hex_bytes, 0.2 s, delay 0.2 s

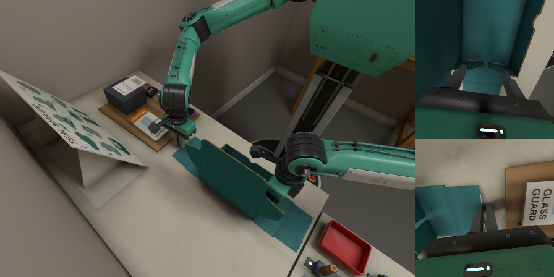R -62 607 475, 3 100 -4, -82 5 57, 8. L 212 552 258, -4 100 2, 67 1 74, 77. Base. Camera 626, 5 77 64, 100 -6 0

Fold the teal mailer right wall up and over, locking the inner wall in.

8087D384C7F38057FFEAF8008008008008008004AF800800800
